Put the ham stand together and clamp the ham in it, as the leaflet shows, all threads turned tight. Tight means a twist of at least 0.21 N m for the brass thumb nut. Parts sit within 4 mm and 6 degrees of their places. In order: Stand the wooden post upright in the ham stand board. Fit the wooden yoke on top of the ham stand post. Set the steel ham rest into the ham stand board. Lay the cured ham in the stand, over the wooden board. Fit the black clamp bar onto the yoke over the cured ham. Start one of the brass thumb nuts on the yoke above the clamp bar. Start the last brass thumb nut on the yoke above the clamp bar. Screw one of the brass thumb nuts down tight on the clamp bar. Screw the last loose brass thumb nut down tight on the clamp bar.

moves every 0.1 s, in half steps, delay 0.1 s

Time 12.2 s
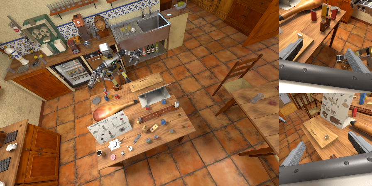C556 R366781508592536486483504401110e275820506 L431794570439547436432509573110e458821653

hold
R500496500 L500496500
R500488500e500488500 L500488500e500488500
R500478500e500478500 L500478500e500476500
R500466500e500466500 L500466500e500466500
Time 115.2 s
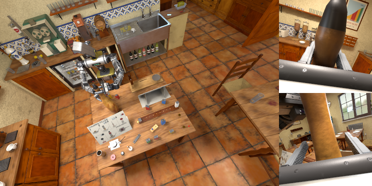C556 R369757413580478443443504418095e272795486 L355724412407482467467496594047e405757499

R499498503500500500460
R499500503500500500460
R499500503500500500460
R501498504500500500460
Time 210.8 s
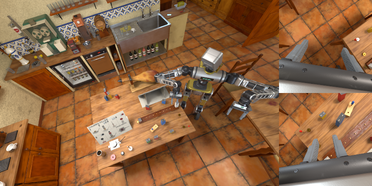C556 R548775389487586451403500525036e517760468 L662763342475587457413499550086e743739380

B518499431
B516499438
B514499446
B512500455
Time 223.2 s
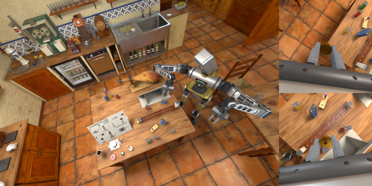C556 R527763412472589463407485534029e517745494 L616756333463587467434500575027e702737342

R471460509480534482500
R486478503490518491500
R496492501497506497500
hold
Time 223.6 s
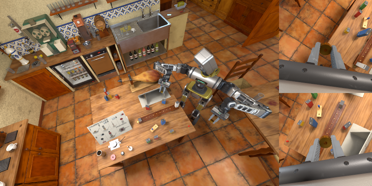C556 R522756414473587458416500554029e517744496 L616756333463587467434500575027e702737342

hold
B500500501
B498500505
B494500514
B490500525
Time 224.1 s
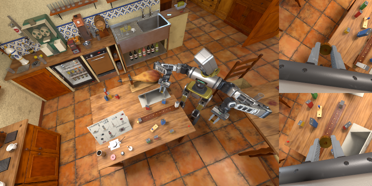C556 R522756413474587458415501553029e517744495 L617756333463587467433500574027e704737344

R502498499 L504498500 B486500536
L504500500 B482499545
R502500499 B478499554
R503500501 B476498562
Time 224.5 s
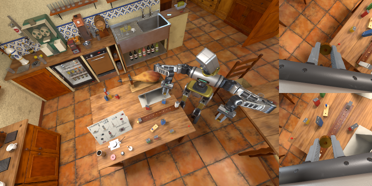C556 R530756406478587455411500545029e517744488 L632756335466587463426500568027e717737354

L503498501 B473498568
B471498573
R500498500 B470498577
L501498502500498500500 B469498581
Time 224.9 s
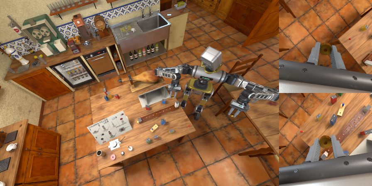C556 R552756393488587452403500524029e521744467 L667756348475587457413500549027e749737389

B468498582
B468498582
L501500502 B468497580
B470497577
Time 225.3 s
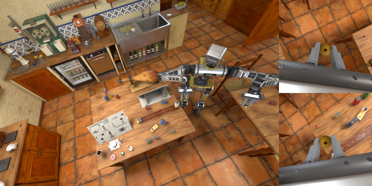C556 R577755385500587450400500500029e530744450 L700756369487587452403500526027e769737429

B472498572
B474499567
L499500498 B476499560
B479499552
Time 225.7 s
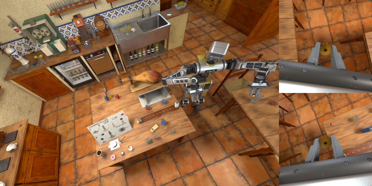C556 R598755383510587451402500481029e537744439 L722756390496587450400500508027e777737456

R498500501 B483499544
B487499534
R497500499 L499500498 B491500524
B495500513
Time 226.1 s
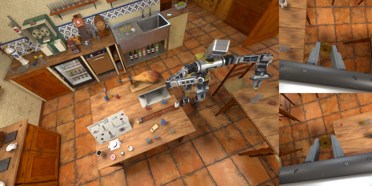C556 R613755385517587453406500467029e546744431 L735756409503587450400500493027e780737484

R498500501 L497500497500502500500 B497500505
B493500503
B485500505
B476500509
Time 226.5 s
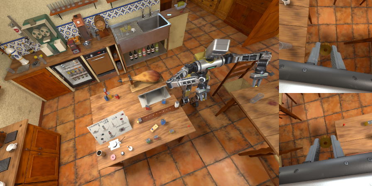C556 R615756385518587453406500465029e546744431 L736756411504587450400500492027e780737486

B467500512
B459500515
B452499518
B446499520
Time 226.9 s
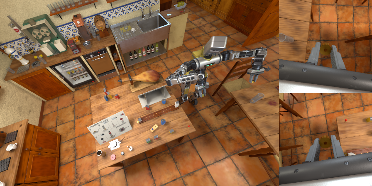C556 R616756397519587454407500462029e546744441 L736756427505587451401500489027e778737503

B441499522
L501498502 B437499524
B433498526
R500500500 B430498526
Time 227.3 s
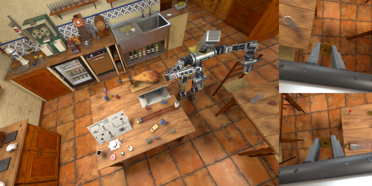C556 R617755422522587456410500456029e544744463 L735756461509587451402500482027e770737545

B429498527
B428498527
L500500500 B429498527
B431498526
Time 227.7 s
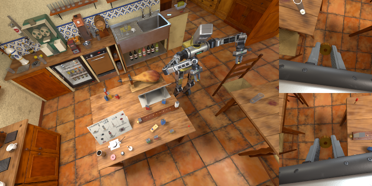C556 R616756449526587457414500449029e540744484 L730756497513587452403500474027e758737584

B433499525
B437499524
B442499522
B447499520
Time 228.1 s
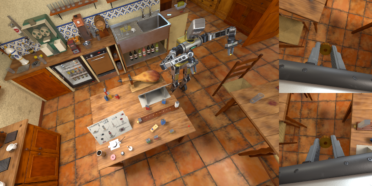C556 R614755474529587459418500442029e535744502 L724755531516587453406500467027e746737618

B453499517
R499500498 L499500498 B461499515
R499500498 B469500512
B476500509
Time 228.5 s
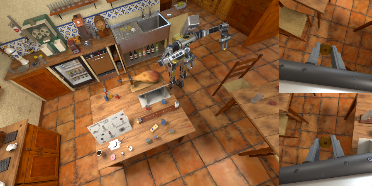C556 R611755489531587461421500439029e532744512 L718755551519587453407500463027e738737635

B485500506
B493500503
B496500504
B493500509
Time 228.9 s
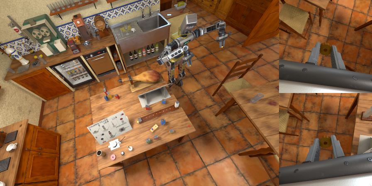C556 R609755495532587461422500437029e530744517 L716755559520587454408500461027e734737643

B488500518
B481500527
B475499535
R501498502 L501500504 B470499542
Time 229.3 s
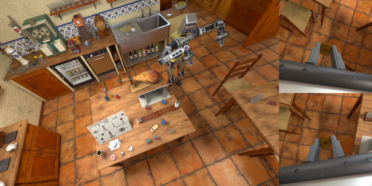C556 R614756500534587464426500433029e534744517 L717756570522587456411500455027e728737659

B466498549
R501498502 B462498555
R501500502 B458498561
B454497567
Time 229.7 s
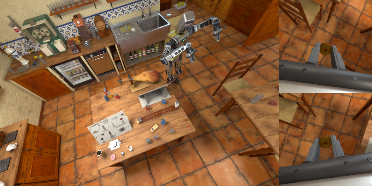C556 R623755513538587468435500424029e540744519 L715756596528587459417500444027e717737682

L499498503 B450497572
B447496576
B445496579
L498500501500498500500 B444496582
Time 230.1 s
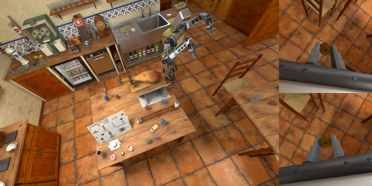C556 R632756535544587477453500412029e551744524 L705756636536587465431500428027e689737721

R500498500 B443496583
R500498500499498498500 B442495584
B441495585
R497500499 B442495585
